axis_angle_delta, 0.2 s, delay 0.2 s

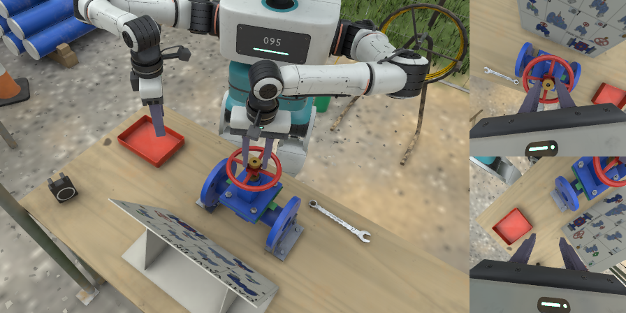R 415 -243 311, 0 0 -100, 91 41 0, 62. L 459 27 283, 0 0 -100, 14 -99 0, 37. Base. Camera 991 87 962, -61 -13 -78, -24 97 3

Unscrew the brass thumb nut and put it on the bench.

right position: 0.0 0.0 0.0
left position: 0.0 0.0 0.0; rotation: 0.01 0.00 -1.00 28.9; gripper: 0.0
base: 0.0 0.0 0.0
